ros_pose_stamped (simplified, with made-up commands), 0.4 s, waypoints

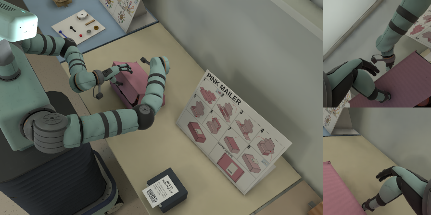R 601 5 61, -24 27 -93, 95 28 -16, 69, tips 12 -1 105, 18 81 106, 3 81 106. L 433 -1 160, 62 -8 -78, -78 -12 -61, 55, tips 13 -4 104, 17 -71 106, 4 -72 106. Base. Camera 98 -805 1207, 30 47 -83, 84 -54 0
right_pose: {position: {x: 0.6012, y: 0.0054, z: 0.0606}, orientation: {x: -0.599, y: -0.779, z: -0.035, w: 0.184}}
right_gripper: {position: 0.0691}
right_thumb: {thumb_x: 0.0124, thumb_y: -0.0009, thumb_z: 0.1052}
right_index: {index_x: 0.0175, index_y: 0.0808, index_z: 0.1058}
right_middle: {middle_x: 0.0035, middle_y: 0.0808, middle_z: 0.1055}
left_pose: {position: {x: 0.4328, y: -0.0011, z: 0.1603}, orientation: {x: -0.696, y: 0.637, z: -0.272, w: 0.190}}
left_gripper: {position: 0.0546}
left_thumb: {thumb_x: 0.0127, thumb_y: -0.0043, thumb_z: 0.1044}
left_index: {index_x: 0.0174, index_y: -0.0714, index_z: 0.1057}
left_middle: {middle_x: 0.0038, middle_y: -0.0717, middle_z: 0.1055}
base: {forward: 0.0000, left: 0.0000, turn_left: 0.000}

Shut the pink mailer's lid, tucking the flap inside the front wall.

right_pose: {position: {x: 0.6013, y: 0.0055, z: 0.0601}, orientation: {x: -0.599, y: -0.779, z: -0.036, w: 0.184}}
right_gripper: {position: 0.0707}
right_thumb: {thumb_x: 0.0133, thumb_y: -0.0031, thumb_z: 0.1039}
right_index: {index_x: 0.0175, index_y: 0.0810, index_z: 0.1057}
right_middle: {middle_x: 0.0035, middle_y: 0.0809, middle_z: 0.1055}
left_pose: {position: {x: 0.4443, y: -0.0002, z: 0.1349}, orientation: {x: -0.703, y: 0.643, z: -0.255, w: 0.167}}
left_gripper: {position: 0.0515}
left_thumb: {thumb_x: 0.0131, thumb_y: -0.0082, thumb_z: 0.1043}
left_index: {index_x: 0.0174, index_y: -0.0715, index_z: 0.1057}
left_middle: {middle_x: 0.0038, middle_y: -0.0719, middle_z: 0.1056}
base: {forward: 0.0001, left: -0.0001, turn_left: 0.000}
